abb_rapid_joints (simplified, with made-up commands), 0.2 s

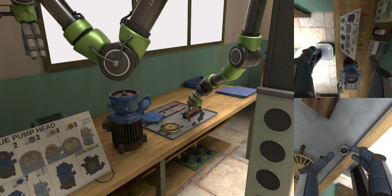R joints 26 3 59 47 -56 85, 442 -322 46, 0 0 -100, -73 -69 0, 41, tips 0 -30 146, 12 29 147, -12 29 147. L joints 42 26 117 30 -110 152, 474 509 538, 0 0 -100, 100 -7 0, 126, tips 0 75 145, 12 -74 147, -12 -74 147. Torso joints 824. Base. Camera -261 699 592, 71 -64 -31, -68 -73 -4
T_ROB_R: MoveAbsJ [26.1,3.3,58.6,46.8,-56.1,85.4], v10, fine, tool0;
T_ROB_R: g_MoveTo 41.3;
T_ROB_R: Set_thumb [0.0,-29.8,145.5];
T_ROB_R: Set_index [11.5,28.6,146.5];
T_ROB_R: Set_middle [-11.5,28.6,146.5];
T_ROB_L: MoveAbsJ [42.4,25.5,117.0,29.8,-109.6,152.1], v10, fine, tool0;
T_ROB_L: g_MoveTo 126.1;
T_ROB_L: Set_thumb [0.0,75.2,145.4];
T_ROB_L: Set_index [11.5,-74.1,146.5];
T_ROB_L: Set_middle [-11.5,-74.1,146.5];
Set_torso [823.5];
Set_base [0.0,0.0,0.0];

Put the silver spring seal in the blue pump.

T_ROB_R: MoveAbsJ [25.9,5.5,51.8,49.6,-51.7,82.2], v150, fine, tool0;
T_ROB_R: g_MoveTo 41.9;
T_ROB_R: Set_thumb [0.0,-30.0,145.0];
T_ROB_R: Set_index [11.5,28.3,146.5];
T_ROB_R: Set_middle [-11.5,28.3,146.5];
